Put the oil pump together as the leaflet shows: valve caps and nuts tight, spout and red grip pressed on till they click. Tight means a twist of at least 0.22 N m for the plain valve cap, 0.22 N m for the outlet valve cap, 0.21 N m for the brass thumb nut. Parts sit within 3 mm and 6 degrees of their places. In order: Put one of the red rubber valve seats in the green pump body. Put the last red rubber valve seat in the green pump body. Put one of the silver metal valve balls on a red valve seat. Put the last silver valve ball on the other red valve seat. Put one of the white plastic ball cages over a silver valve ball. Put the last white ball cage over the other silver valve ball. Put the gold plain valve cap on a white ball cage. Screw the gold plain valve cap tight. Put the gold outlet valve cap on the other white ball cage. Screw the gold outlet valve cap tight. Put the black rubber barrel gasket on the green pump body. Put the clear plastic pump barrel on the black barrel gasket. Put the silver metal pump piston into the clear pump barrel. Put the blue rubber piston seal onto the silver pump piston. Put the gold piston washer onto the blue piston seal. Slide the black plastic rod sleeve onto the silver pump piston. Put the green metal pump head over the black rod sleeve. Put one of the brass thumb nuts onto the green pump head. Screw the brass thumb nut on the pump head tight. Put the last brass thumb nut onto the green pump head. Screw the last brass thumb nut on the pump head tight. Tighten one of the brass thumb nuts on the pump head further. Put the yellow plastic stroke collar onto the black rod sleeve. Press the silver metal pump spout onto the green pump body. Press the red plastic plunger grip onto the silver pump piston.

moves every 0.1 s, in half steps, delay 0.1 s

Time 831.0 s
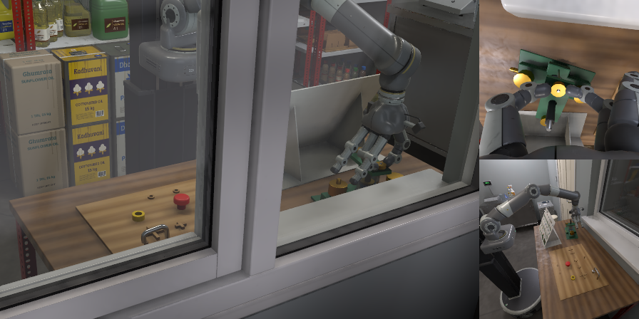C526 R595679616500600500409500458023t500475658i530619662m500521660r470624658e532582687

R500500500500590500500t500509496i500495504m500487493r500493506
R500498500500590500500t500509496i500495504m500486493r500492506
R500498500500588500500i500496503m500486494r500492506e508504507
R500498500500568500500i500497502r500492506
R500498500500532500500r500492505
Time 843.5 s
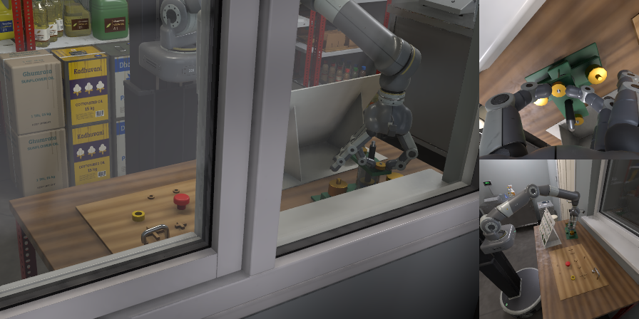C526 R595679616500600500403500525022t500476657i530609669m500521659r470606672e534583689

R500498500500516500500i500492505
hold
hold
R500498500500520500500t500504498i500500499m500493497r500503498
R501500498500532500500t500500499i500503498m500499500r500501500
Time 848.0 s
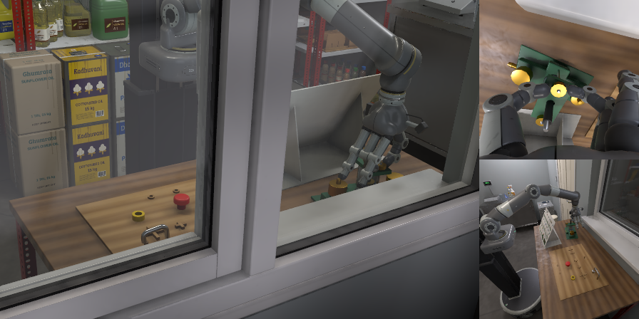C526 R595679616500600500430500429029t500472657i530616664m500525660r470611668e530582686

R500500500t500500501i500508494r500508494
Ri500505496r500505496
R498500499500498500500t500504501m500496500r500508493
R500500500500480500500t500505500m500495500
R500500500500470500500t500505500m500495500
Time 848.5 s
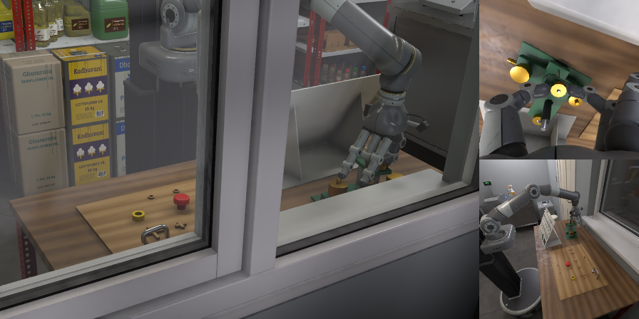C526 R595679616500600500435500424026t500474658i530623659m500523660r470622659e530582685

R500500500500512500500t500500499m500499499
R498500499500562500500t500502498i500500499m500494497r500499500
R498500499501586498500t500506496i500497503m500489494r500496503
R500500500501590498500t500508496i500493506m500486493r500492506
R500498500500590500500t500508496i500492506r500493505
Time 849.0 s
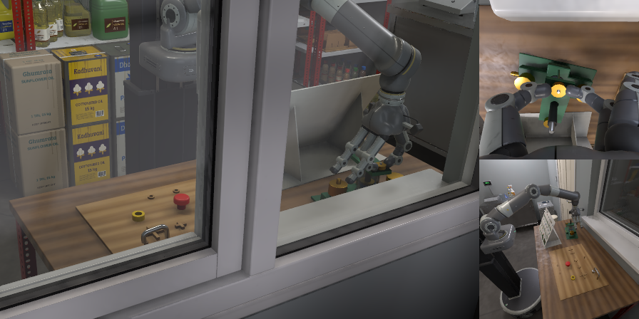C526 R595679616500600500406500466022t500475657i530619662m500521659r470615665e532582687

R500498500500588500500t500509496i500492506m500487494r500495503
R502498501500588500500i500493505m500487494r500498501
R500498500500582500500i500494504r500501499
R500498500500550500500i500495503m500486494r500503498
R500498500500516500500
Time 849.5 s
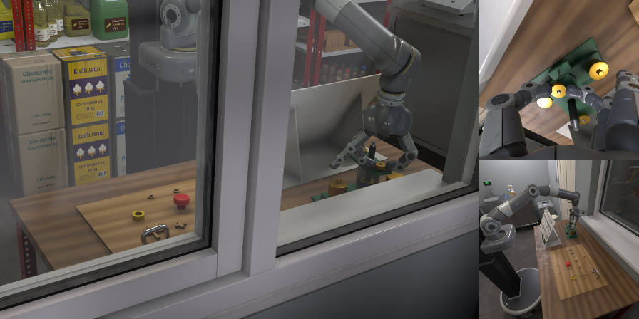C526 R595679616500600500407500537022t500476657i530608670m500521659r470604673e535584690

R500498500500502500500i500496502
Rt500506498i500495503m500490496r500504498
R500498500500502500500t500503499i500497502m500494498r500502499
R500498500500520500500t500501499i500501500m500498499r500501500
R500500500500530500500t500499500i500503498m500500499r500498501
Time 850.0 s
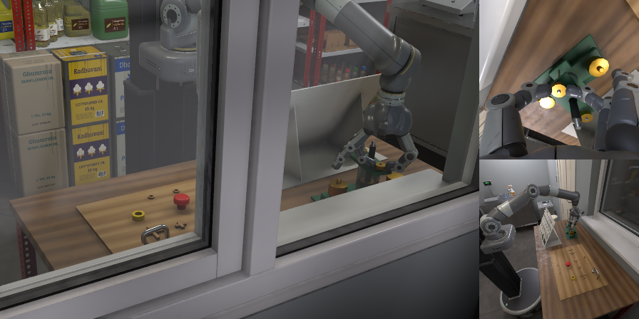C526 R595679616500600500409500541023t500475658i530603673m500521660r470607671e535584690

R500500500500488500500t500498499m500501499
R500500500500438500500t500497499m500502499
R500500500500414500500
R500500500500410500500t500499500i500502499m500502500r500505497
R500498500500412500500i500509494r500508495
